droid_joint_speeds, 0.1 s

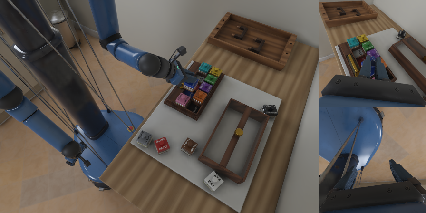R joints 0 -28 69 0 -59 172, 59 -216 539, -30 0 -95, 14 -99 -4, 94. L joints -17 -15 129 -49 -90 -120, 423 287 952, 47 64 -61, 81 -59 0, 16. Torso joints 689. Base. Camera 617 -212 1568, -31 42 -85, 82 58 -1

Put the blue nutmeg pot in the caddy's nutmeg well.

[-0.01, 0.00, 0.00, 0.00, 0.00, 0.01, 0.00, -0.04, -0.09, -0.31, -0.05, 0.25, 0.34, 1.00, 0.000, 0.000, 0.000, 0.00]
